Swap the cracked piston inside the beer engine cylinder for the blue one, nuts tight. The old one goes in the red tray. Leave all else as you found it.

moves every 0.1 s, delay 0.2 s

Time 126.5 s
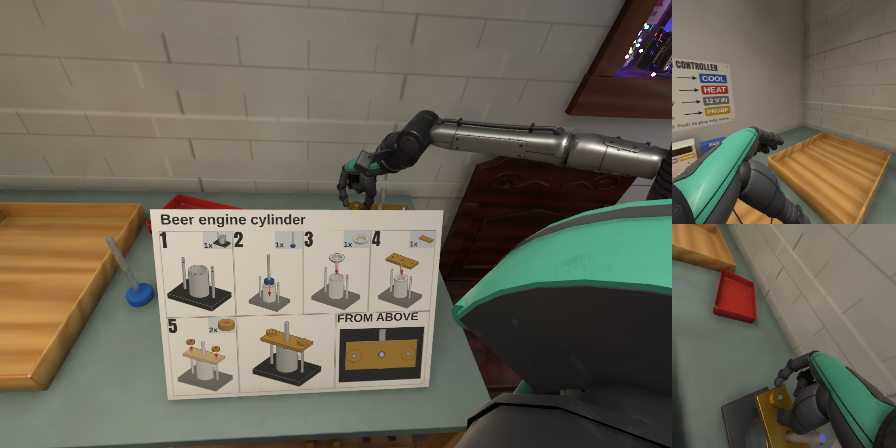C541 R518603387500600500436500577015t506526624i524567625m507544569r490541562l478541556e596537315 L380590271491568573587541473096t515512623i521394624m504394625r487393622l472396602e456608174 E459537

Rt503514497i500485497
Rt502517496i502483496
Rt498515496i502485496
Ri503485496
Rt497515496
Rt497516496i504485495
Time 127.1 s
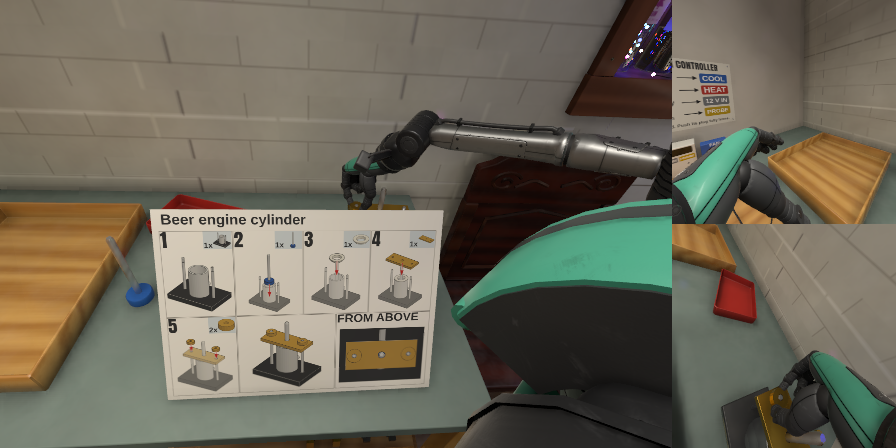C541 R517603386500600500436500576011t515528624i516564625m507544569r490541562l478541556e595537314 L379590269490568573587541473096t515512623i521394624m504394625r487393622l472396602e456608172 E459537

Rt498517497i504484495
Rt498518497
Rt500519497i502484495
Rt501519497i500484495
Ri499484495
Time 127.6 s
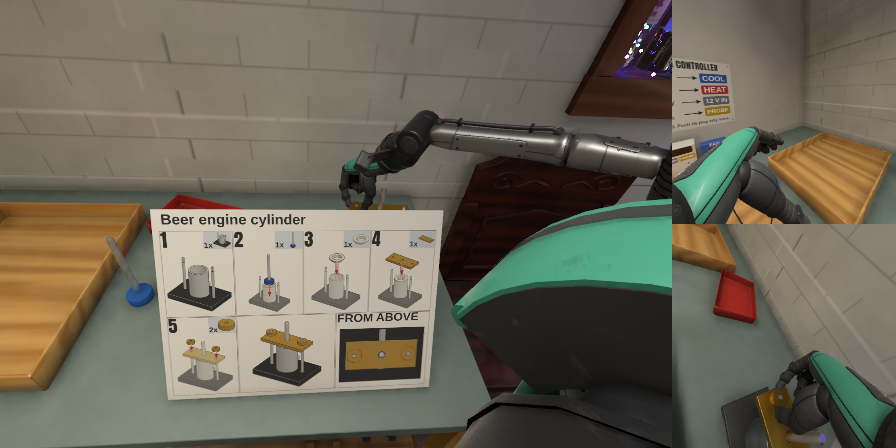C541 R518603387500600500436500577008t506530624i524562625m507544569r490541562l478541556e596537315 L380590271491568573587541473096t515512623i521394624m504394625r487393622l472396602e456608174 E459537

Rt496501500i503499500
Rt495498500i504502500
Rt497497500i503504500
Rt502494500i499506500
Rt510492500i492508500
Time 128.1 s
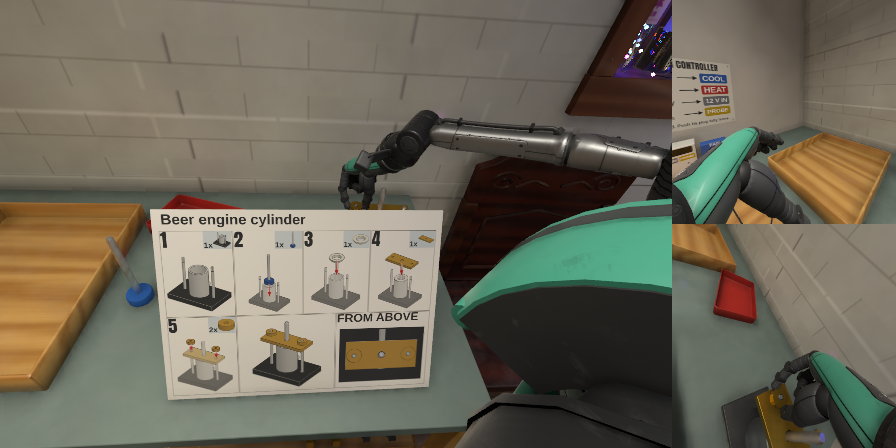C541 R518601391500600500436500577004t499533624i530559625m507544569r490541562l478541556e596535318 L380588276491568573587541473096t515512623i521394624m504394625r487393622l472396602e456606178 E459537

Rt515492500i486507500
Rt514496500i487504500
Rt509503499i492497499
Rt504511498i498488498
Rt502517497i501483497
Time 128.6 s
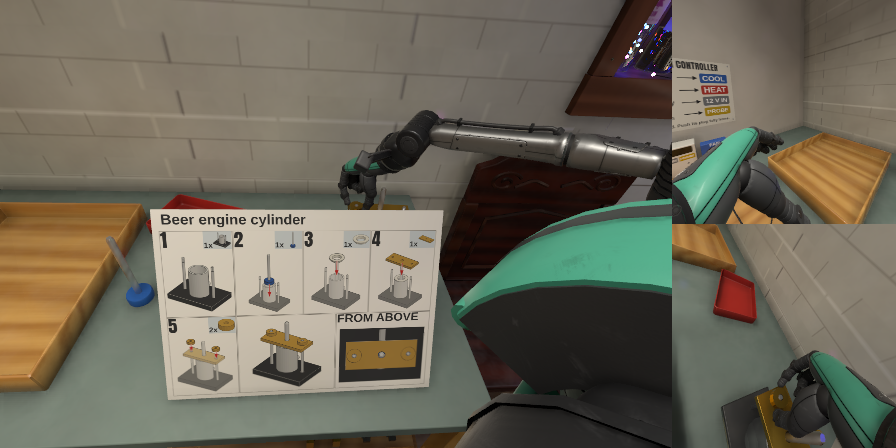C541 R518603387500600500436500577018t512524625i519569625m507544569r490541562l478541556e596537315 L380590271491568573587541473096t515512623i521394624m504394625r487393622l472396602e456608174 E459537

Rt498516497i502484497
Ri502485496
Rt497515496i503485495
Rt498516496i504485495
Rt497517496i504484495
